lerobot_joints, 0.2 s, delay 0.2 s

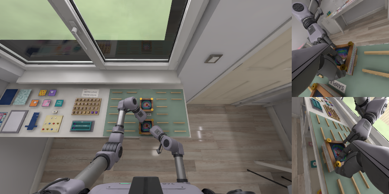R joints -35 -5 106 -146 47 114, 234 -58 75, 3 3 -100, 72 69 5, 8, tips 15 30 124, 22 63 126, 5 45 64, -12 43 57, -28 40 52. L joints 10 -7 68 -159 107 45, 337 44 75, -3 -3 -100, 75 66 -4, 9, tips 15 -29 124, 22 -62 126, 5 -44 64, -12 -42 57, -28 -39 52. Torso joints 776. Base. Head 0 69. Camera 216 0 924, 36 0 -93, 0 -100 0
{"right_j1.pos": -35.1, "right_j2.pos": -5.3, "right_j3.pos": 105.5, "right_j4.pos": -146.4, "right_j5.pos": 47.0, "right_j6.pos": 114.2, "right_grip.pos": 9, "right_thumb_x.pos": 14.5, "right_thumb_y.pos": 30.3, "right_thumb_z.pos": 124.2, "right_index_x.pos": 21.8, "right_index_y.pos": 62.5, "right_index_z.pos": 125.6, "right_middle_x.pos": 5.0, "right_middle_y.pos": 44.9, "right_middle_z.pos": 63.9, "right_ring_x.pos": -11.7, "right_ring_y.pos": 42.5, "right_ring_z.pos": 56.8, "right_little_x.pos": -27.7, "right_little_y.pos": 39.8, "right_little_z.pos": 51.7, "left_j1.pos": 10.5, "left_j2.pos": -7.0, "left_j3.pos": 67.8, "left_j4.pos": -159.4, "left_j5.pos": 106.8, "left_j6.pos": 45.4, "left_grip.pos": 9, "left_thumb_x.pos": 14.5, "left_thumb_y.pos": -29.0, "left_thumb_z.pos": 124.4, "left_index_x.pos": 21.8, "left_index_y.pos": -61.8, "left_index_z.pos": 125.6, "left_middle_x.pos": 5.0, "left_middle_y.pos": -44.4, "left_middle_z.pos": 64.5, "left_ring_x.pos": -11.7, "left_ring_y.pos": -42.2, "left_ring_z.pos": 57.5, "left_little_x.pos": -27.5, "left_little_y.pos": -39.3, "left_little_z.pos": 51.7, "t1.pos": 776.4, "forward.pos": 0.0, "left.pos": 0.0, "turn_left.pos": 0.0, "pan.pos": 0.1, "tilt.pos": 68.7}

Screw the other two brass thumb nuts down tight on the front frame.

{"right_j1.pos": -31.3, "right_j2.pos": -2.6, "right_j3.pos": 103.5, "right_j4.pos": -141.7, "right_j5.pos": 56.0, "right_j6.pos": 103.9, "right_grip.pos": 13, "right_thumb_x.pos": 14.6, "right_thumb_y.pos": 26.8, "right_thumb_z.pos": 123.7, "right_index_x.pos": 21.9, "right_index_y.pos": 66.2, "right_index_z.pos": 125.2, "right_middle_x.pos": 5.0, "right_middle_y.pos": 44.8, "right_middle_z.pos": 62.3, "right_ring_x.pos": -11.7, "right_ring_y.pos": 43.0, "right_ring_z.pos": 55.2, "right_little_x.pos": -27.7, "right_little_y.pos": 39.8, "right_little_z.pos": 50.7, "left_j1.pos": 7.2, "left_j2.pos": -5.0, "left_j3.pos": 71.4, "left_j4.pos": -152.3, "left_j5.pos": 101.0, "left_j6.pos": 56.3, "left_grip.pos": 14, "left_thumb_x.pos": 14.5, "left_thumb_y.pos": -25.5, "left_thumb_z.pos": 124.3, "left_index_x.pos": 21.8, "left_index_y.pos": -65.5, "left_index_z.pos": 125.5, "left_middle_x.pos": 5.0, "left_middle_y.pos": -44.4, "left_middle_z.pos": 64.0, "left_ring_x.pos": -11.6, "left_ring_y.pos": -42.1, "left_ring_z.pos": 57.1, "left_little_x.pos": -27.6, "left_little_y.pos": -39.4, "left_little_z.pos": 51.2, "t1.pos": 776.4, "forward.pos": 0.1, "left.pos": -0.1, "turn_left.pos": 0.0, "pan.pos": 0.0, "tilt.pos": 68.6}
